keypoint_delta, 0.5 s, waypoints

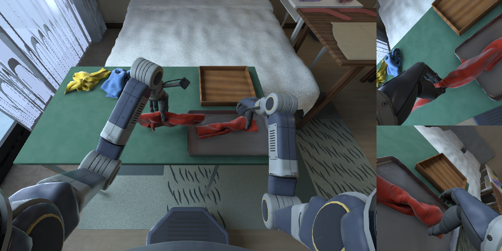R 238 586 436, 0 100 -1, -17 1 99, 85, tips 15 -3 125, 21 97 125, 4 97 125, -13 97 122, -28 97 106. L -96 535 400, 0 93 -37, 0 -37 -93, 0, tips 15 -35 126, 23 -51 126, 4 -50 125, -13 -48 122, -28 -49 109. Base. Head 0 57. Camera 1452, 0 83 56, 100 0 0

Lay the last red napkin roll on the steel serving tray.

R499516502500500496499500505t500500500i500500500m500500500r500500500l500501499 L500500500t503472489i497513495m500505498r500501500l500500500 B500500500
